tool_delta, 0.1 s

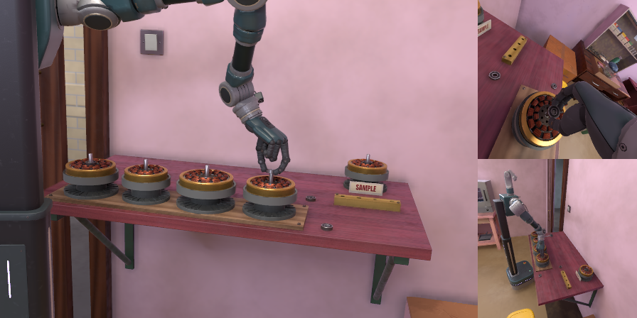R 100 347 1325, 0 100 0, 89 0 -46, 23, tips 15 28 124, 24 67 126, 6 65 125, -10 43 55, -22 42 51. Base. Camera 478, 1 24 97, 100 -4 0

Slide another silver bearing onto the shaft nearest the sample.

R500500505500500500485t501508498i499493498m500498499r500500500l500500500 B500500500
